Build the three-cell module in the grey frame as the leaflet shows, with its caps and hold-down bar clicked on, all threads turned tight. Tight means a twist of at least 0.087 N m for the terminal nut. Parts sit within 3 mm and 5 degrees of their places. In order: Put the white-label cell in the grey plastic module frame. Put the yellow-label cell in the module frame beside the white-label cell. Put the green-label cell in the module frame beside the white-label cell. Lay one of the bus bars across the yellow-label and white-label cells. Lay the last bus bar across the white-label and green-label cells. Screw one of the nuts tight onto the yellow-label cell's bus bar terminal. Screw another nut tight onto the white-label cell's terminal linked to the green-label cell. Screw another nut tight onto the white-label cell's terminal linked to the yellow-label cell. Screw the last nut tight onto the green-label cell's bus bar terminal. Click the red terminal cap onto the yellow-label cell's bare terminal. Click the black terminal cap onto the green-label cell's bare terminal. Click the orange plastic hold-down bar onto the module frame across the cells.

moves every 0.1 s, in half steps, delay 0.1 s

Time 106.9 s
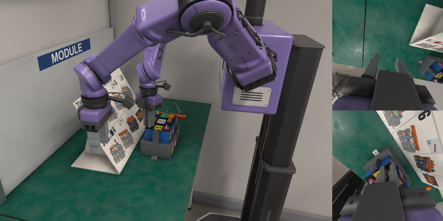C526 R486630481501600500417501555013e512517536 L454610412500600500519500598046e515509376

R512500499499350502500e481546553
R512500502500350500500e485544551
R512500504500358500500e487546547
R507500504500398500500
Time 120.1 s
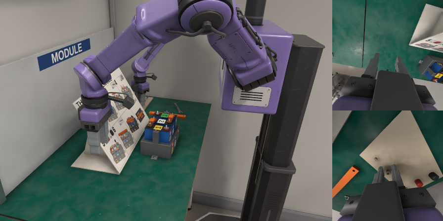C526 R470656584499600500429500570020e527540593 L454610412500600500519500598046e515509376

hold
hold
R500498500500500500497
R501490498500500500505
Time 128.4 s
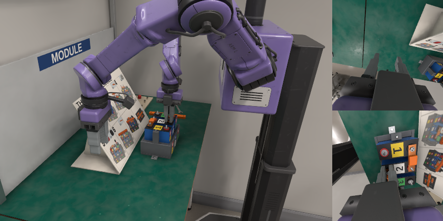C526 R506629490500600500406501534009e516510542 L454610412500600500519500598046e515509376

R493500510502642501500e533464441
R495500509501604503500e525476457
R497500505501560503500e515488476
hold
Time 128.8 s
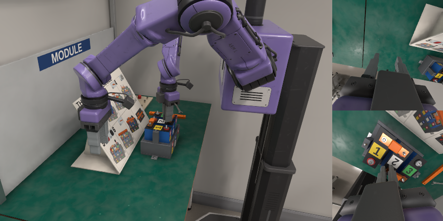C526 R504629491500600500457500590009e521504533 L454610412500600500519500598046e515509376

R500500500500506500500
hold
hold
R501500498500472500504
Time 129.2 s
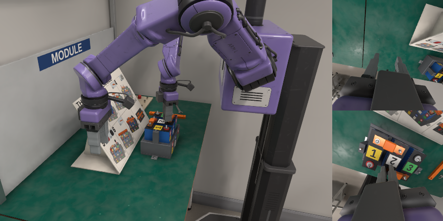C526 R504629491500600500466500594009e522503533 L454610412500600500519500598046e515509376

R503500495500442500500
R505500494500406500500
R506500492500378500500
R508500493500362500500
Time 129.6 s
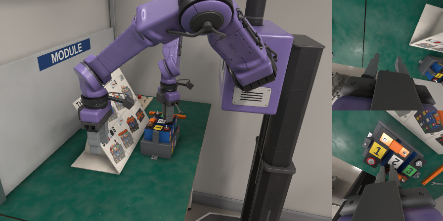C526 R505629490500600500444500583013e520505535 L455610412500600500519500598046e515509376

R510500494500354500500e469544560
R511500497500352500500e470548561
R512500499500350500500e473550560
R512500502500350500500e478548559
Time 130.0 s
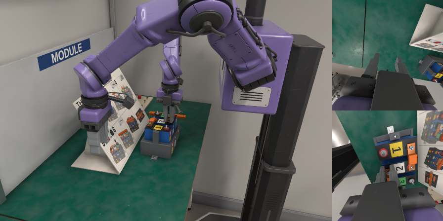C526 R506629490500600500402500518013e515511544 L454610412500600500519500598046e515509376

R512500504500358500500e483546550
R509500505499396502500e490532536
Re495518518
hold
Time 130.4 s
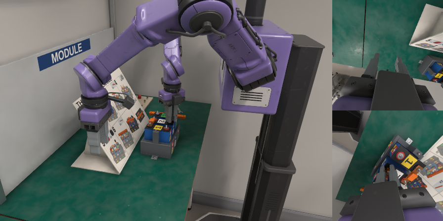C526 R508629490500600500417500444013e512519553 L454610412500600500519500598046e515509376

hold
R500500500500498500500
hold
hold
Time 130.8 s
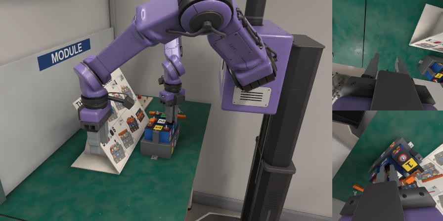C526 R508629490500600500423500436013e512519554 L454610412500600500519500598046e515509376

hold
R498500499500528500494
R497500496500558500500
R493500496500594500500e510470467
R490500497500622500500e513464457
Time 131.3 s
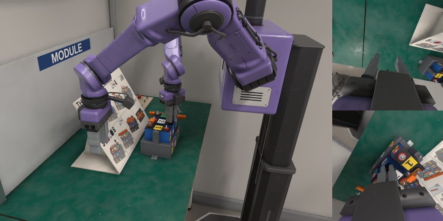C526 R508629490500600500416500445009e512518552 L454610412500600500519500598046e515509376

R489500499500640500500e519460451
R488500501500648500500e522456446
R487500502500650500500e526456441
R488500505500650500500e530456439
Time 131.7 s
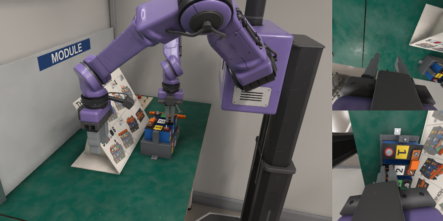C526 R506629490500600500401500514009e515512545 L454610412500600500519500598046e515509376

R489500508500650500500e532458438
R491500509500642500500e533464441
R494500508500602500500e525474457
R495500504500558500500e516486474
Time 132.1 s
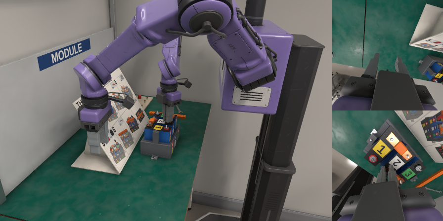C526 R505629491500600500444500583009e520505536 L454610412500600500519500598046e515509376

hold
hold
hold
hold
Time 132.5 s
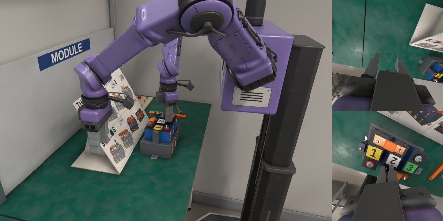C526 R504629491501600500466501594009e522504533 L455610412500600500519500598046e515510376

R499500497501472503504
R502500496501442503500e485512524
R505500494500404500500
R508500493500378500500
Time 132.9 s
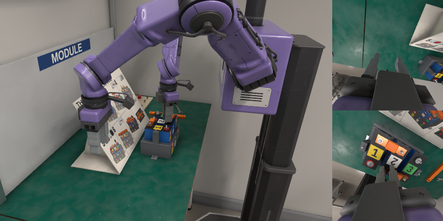C526 R504629491500600500456500590013e521504533 L454610412500600500519500598046e515510376

R508500493500360500500
R510500494500354500500e470544557
R511500497500352500500e473548560
R513500500500350500500e477548558
